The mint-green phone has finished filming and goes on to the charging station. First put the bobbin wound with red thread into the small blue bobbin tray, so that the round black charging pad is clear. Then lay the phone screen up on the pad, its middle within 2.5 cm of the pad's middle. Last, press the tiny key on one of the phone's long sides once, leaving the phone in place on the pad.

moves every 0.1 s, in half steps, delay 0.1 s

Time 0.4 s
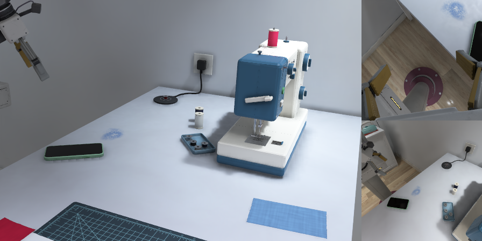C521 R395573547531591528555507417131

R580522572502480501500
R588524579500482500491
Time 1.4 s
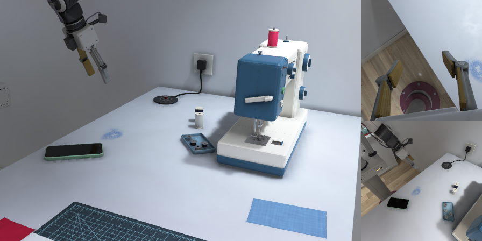C521 R436584582527591533570505429084

R598524585505502491500
R598524585506504490491
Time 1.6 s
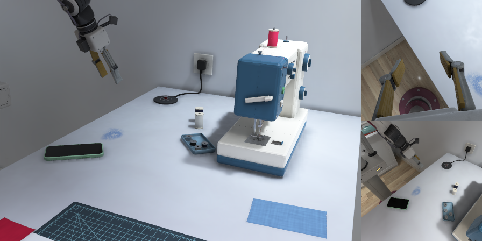C521 R444586589529590534570504428075

R597526584506504490500
R597526584506506487490
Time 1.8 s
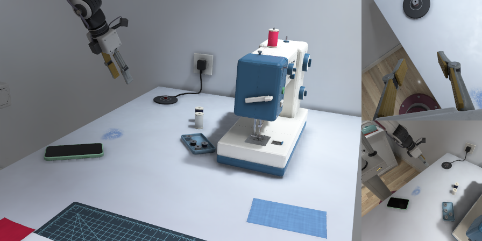C521 R452588597531588535569504428066

R597530584506506487500
R597532584507506488494
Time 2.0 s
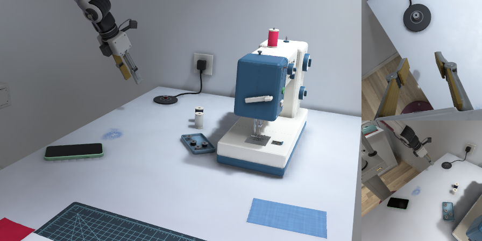C521 R461591604535587535568502427056

R594532581507504488500
R589534577507502488500
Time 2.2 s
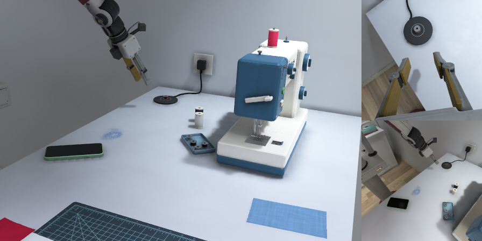C521 R469594611538585536567502426050

R575532566506502490500
R563530553505500491500
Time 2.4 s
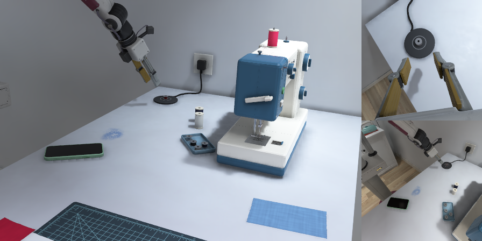C521 R477597618541583538567501426050

R543520533504500493500
R523512519
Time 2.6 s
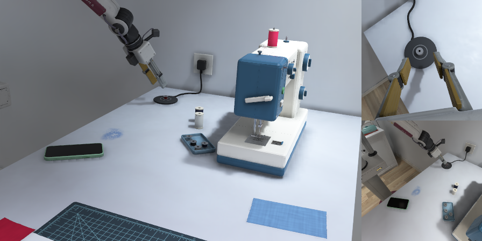C521 R482600622542582538567500426050

hold
hold
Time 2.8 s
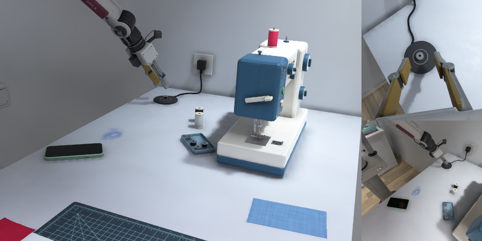C521 R483601624543581539567500426050

R501498498
hold
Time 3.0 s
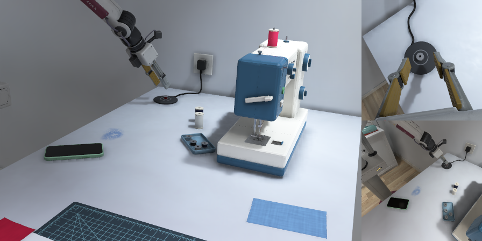C521 R483601624544581539567500426050

hold
hold
hold
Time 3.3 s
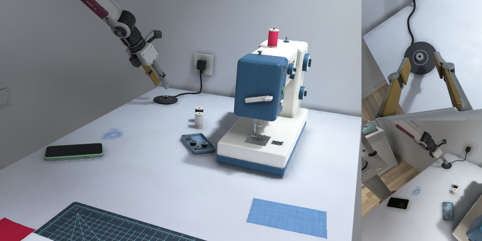C521 R484600624544581539567500425050

hold
R507510511500500500497
R515522523
R521536531500500500494
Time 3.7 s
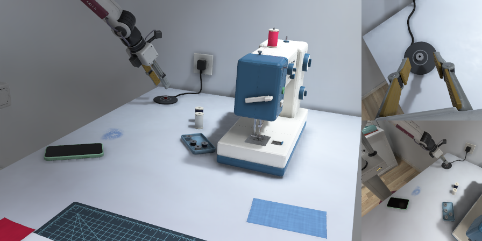C521 R484601624544581539567500425050

R521544531500500500492
R516546521
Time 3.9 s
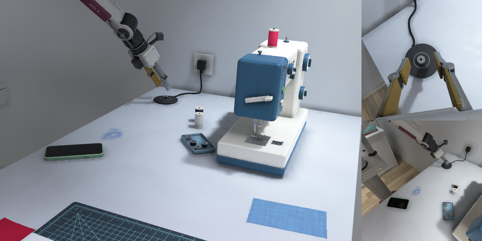C521 R485603627543581539567500426047

R508542512
R502532504501500498500
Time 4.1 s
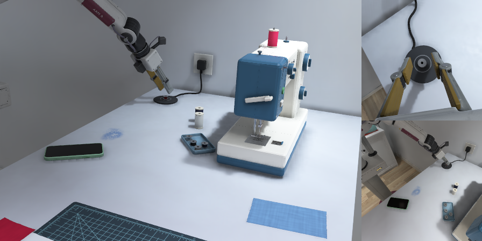C521 R487608629543581539567500426042

R499524502
R500516500
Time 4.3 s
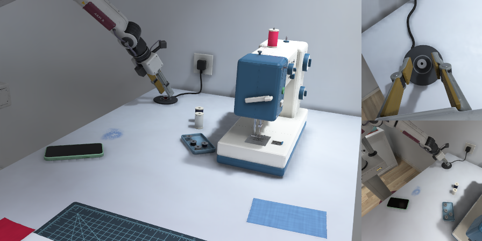C521 R488611629543581539567500426042

R500510500
hold
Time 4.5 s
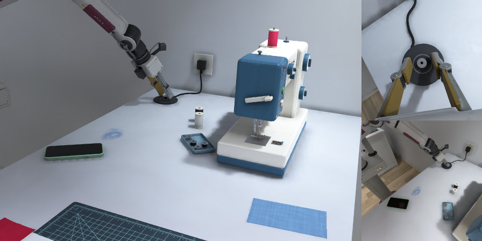C521 R487613629544581539567500426042

hold
hold
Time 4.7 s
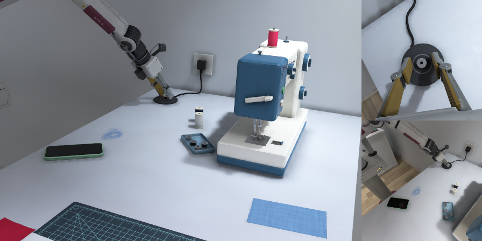C521 R487613629544581539567500425042

R500500500500500500473
hold
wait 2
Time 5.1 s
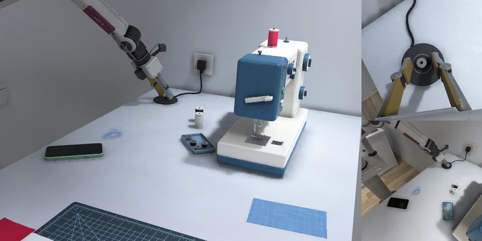C521 R487613629544581539567500426042

hold
hold
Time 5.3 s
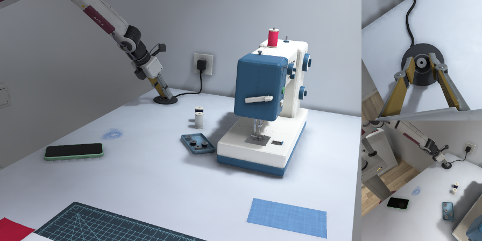C521 R487613629544581539567500426020

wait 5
R499500502
hold
hold
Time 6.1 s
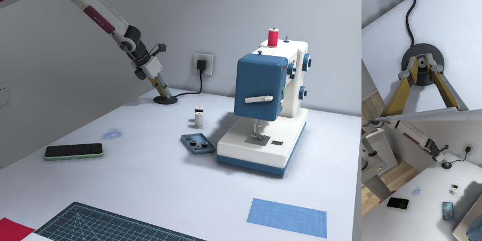C521 R487613629544581539567500426019

R500482500501500498500
R501462498
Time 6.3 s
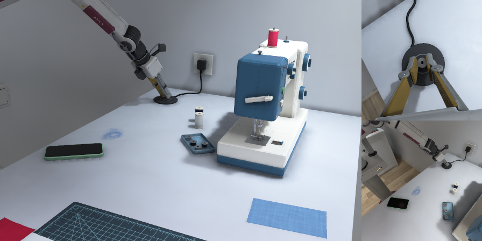C521 R487613630544581539567500425019

R504436485501502496500
R510424466501504496500
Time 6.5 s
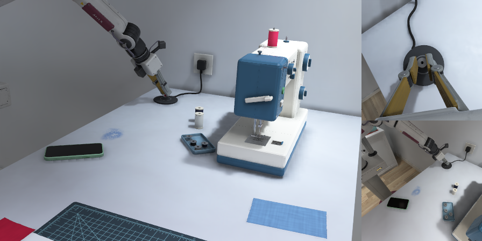C521 R487609629545580540567500425019

R520432433501508496500
R527452402500510500500
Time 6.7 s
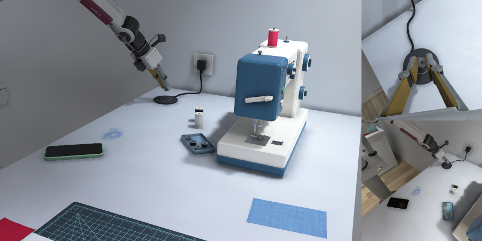C521 R488602626547579539566499425019

R532476381500512503500
R531490372499512504500
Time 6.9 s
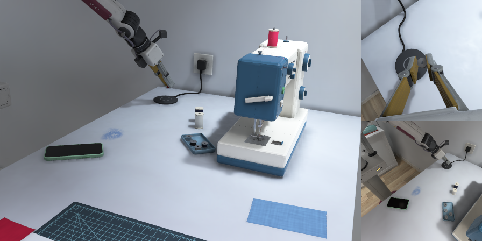C521 R491598617548579538563499422019

R533500371498512506500
R534500369498512506500
